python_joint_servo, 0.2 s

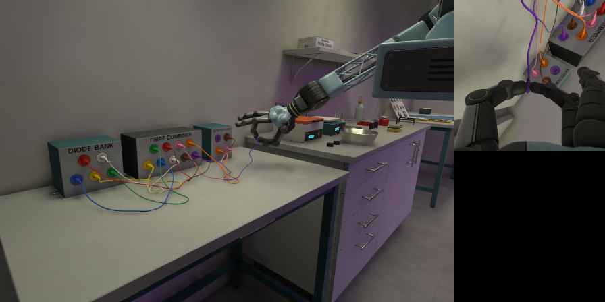R joints 84 82 58 122 -161 21 52, 683 -221 119, 74 20 -64, 48 51 71, 4, tips 0 -17 158, 30 100 174, 0 11 161, -30 100 174. Torso joints 709. Camera 68 702 330, 62 -74 -24, -76 -65 2
arm.servo_j([1.463, 1.435, 1.006, 2.134, -2.816, 0.372, 0.914])
arm.gripper.move(0.004)
arm.move_thumb(0.000, -0.017, 0.158)
arm.move_index(0.030, 0.100, 0.174)
arm.move_middle(0.000, 0.011, 0.161)
arm.move_ring(-0.030, 0.100, 0.174)
torso.move(0.709)

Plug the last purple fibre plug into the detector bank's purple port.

arm.servo_j([1.432, 1.425, 0.977, 2.013, -2.673, 0.039, 0.688])
arm.gripper.move(0.000)
arm.move_thumb(0.000, 0.003, 0.145)
arm.move_index(0.030, 0.099, 0.175)
arm.move_middle(0.000, -0.020, 0.136)
arm.move_ring(-0.030, 0.098, 0.174)
torso.move(0.707)
